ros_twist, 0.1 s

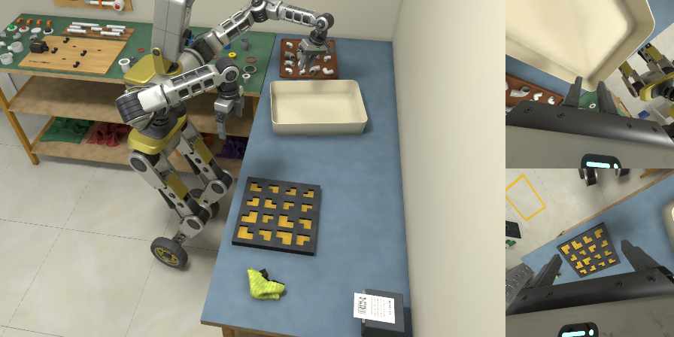R 392 -186 341, 0 0 -100, 0 100 0, 110. L 447 393 216, -26 -16 -95, -59 -75 28, 28. Base. Camera 924 -1141 1292, -29 62 -73, 91 41 -2

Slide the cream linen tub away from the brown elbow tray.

right_twist: {linear: {x: 0.000, y: 0.000, z: 0.000}, angular: {x: 0.00, y: 0.00, z: 0.00}}
right_gripper: {position: 0.110}
left_twist: {linear: {x: -0.003, y: 0.143, z: -0.093}, angular: {x: 0.35, y: 0.50, z: 1.49}}
left_gripper: {position: 0.028}
cmd_vel: {linear: {x: 0.000, y: 0.000}, angular: {z: 0.00}}
